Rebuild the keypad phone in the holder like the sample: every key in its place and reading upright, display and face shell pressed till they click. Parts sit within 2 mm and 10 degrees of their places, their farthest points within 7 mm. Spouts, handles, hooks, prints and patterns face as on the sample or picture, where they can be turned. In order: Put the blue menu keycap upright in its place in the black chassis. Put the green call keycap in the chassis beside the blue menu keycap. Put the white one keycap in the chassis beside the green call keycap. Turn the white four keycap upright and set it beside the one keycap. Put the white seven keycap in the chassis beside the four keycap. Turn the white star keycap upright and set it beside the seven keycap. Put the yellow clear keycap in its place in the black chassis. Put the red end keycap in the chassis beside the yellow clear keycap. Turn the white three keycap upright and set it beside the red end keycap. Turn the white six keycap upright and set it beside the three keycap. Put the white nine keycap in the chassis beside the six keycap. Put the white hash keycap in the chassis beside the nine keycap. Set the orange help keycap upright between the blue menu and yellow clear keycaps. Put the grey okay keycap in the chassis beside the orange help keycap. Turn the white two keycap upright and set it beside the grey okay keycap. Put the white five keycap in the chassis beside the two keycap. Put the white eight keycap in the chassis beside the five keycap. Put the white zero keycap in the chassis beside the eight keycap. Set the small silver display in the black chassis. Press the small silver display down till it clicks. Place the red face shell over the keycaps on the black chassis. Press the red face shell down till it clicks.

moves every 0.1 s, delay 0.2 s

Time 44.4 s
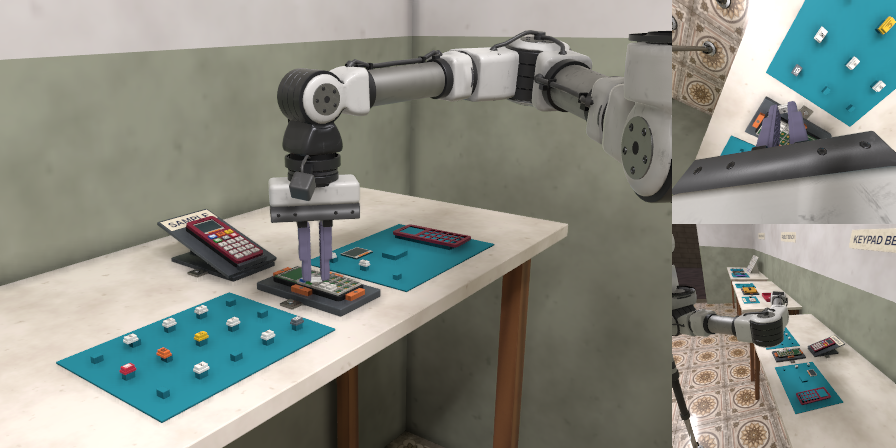C517 R492580465500600500405500470013e575520507

R509509512500471500500
R505509507500482500500
R502508503500491500500
R501507501
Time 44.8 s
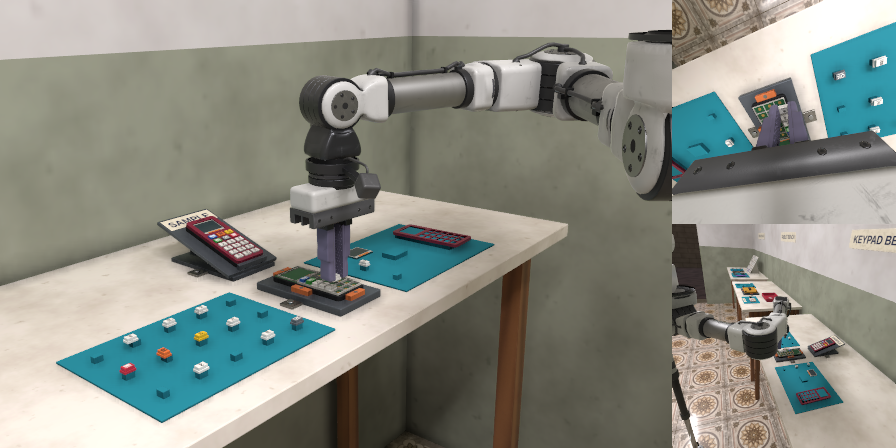C517 R497583472500600500432500426013e581524508

hold
hold
hold
R500502500
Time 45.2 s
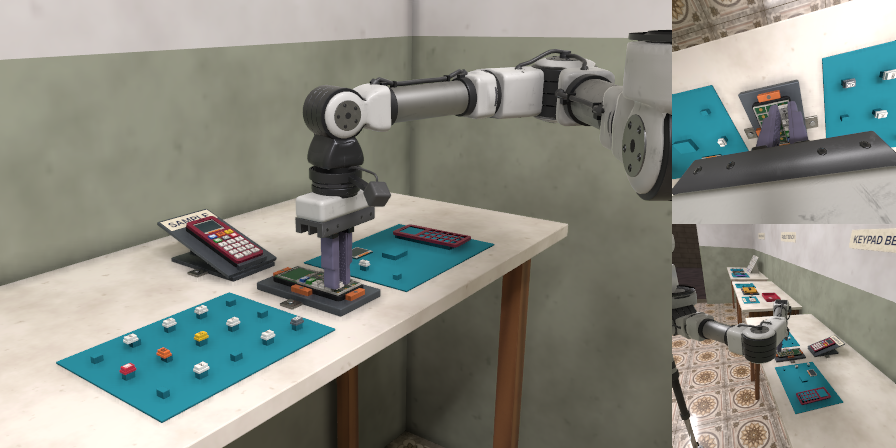C517 R497586473500600500436500423013e581525508

R500504500
R500505500
R500504500500500500508e500499500
Re500498500
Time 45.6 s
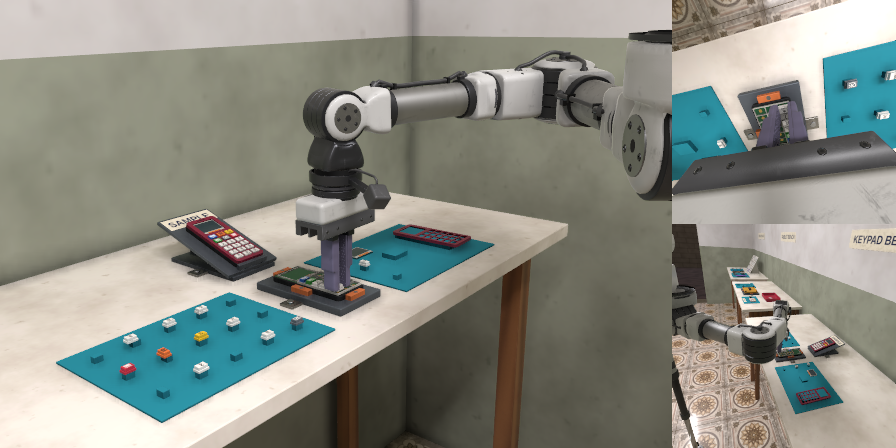C517 R497586473500600500436500423013e581525508

hold
hold
hold
hold
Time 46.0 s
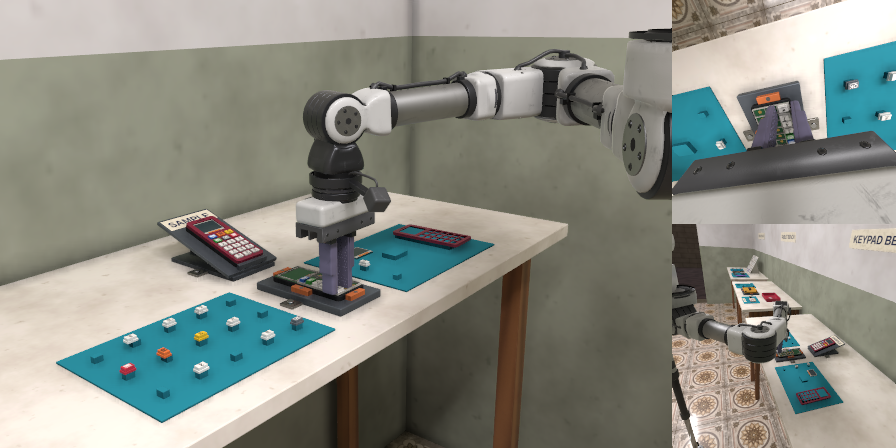C517 R497587473500600500436500423021e581525508

R500496500
R499493500
R495488497
R489485492
